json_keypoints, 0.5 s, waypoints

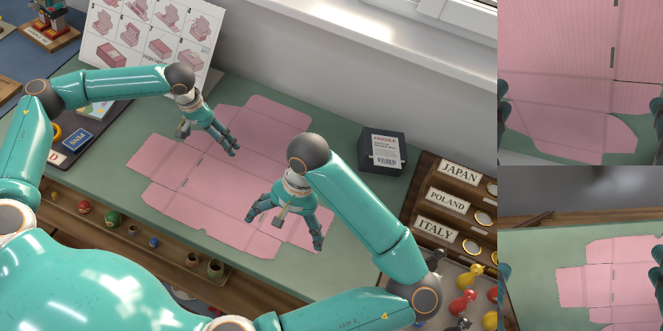R 386 -210 990, 0 0 -100, 0 100 0, 126, tips 0 -75 146, 12 74 147, -12 74 147. L 619 82 864, 23 -26 -94, 11 96 -24, 126, tips 0 75 145, 12 -74 147, -12 -74 147. Base. Camera -193 -300 1861, 61 20 -77, 44 -89 11
{"right": {"points": [385.3, -210.5, 1110.4, 385.9, -283.5, 990.4, 385.8, -137.4, 990.5], "thumb": [0.0, -74.9, 145.6], "index": [11.5, 73.6, 146.7], "middle": [-11.5, 73.6, 146.7]}, "left": {"points": [591.3, 112.9, 977.0, 626.7, 152.1, 846.9, 610.8, 11.2, 882.1], "thumb": [0.0, 75.1, 145.5], "index": [11.5, -74.0, 146.6], "middle": [-11.5, -74.0, 146.6]}, "base": [0.0, 0.0, 0.000]}

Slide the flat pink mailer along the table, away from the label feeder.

{"right": {"points": [385.3, -210.4, 1110.4, 385.8, -283.4, 990.3, 385.8, -137.3, 990.4]}, "left": {"points": [584.3, 135.6, 1011.3, 584.0, 209.3, 891.7, 584.0, 63.2, 891.0]}, "base": [0.0, -0.2, 0.000]}
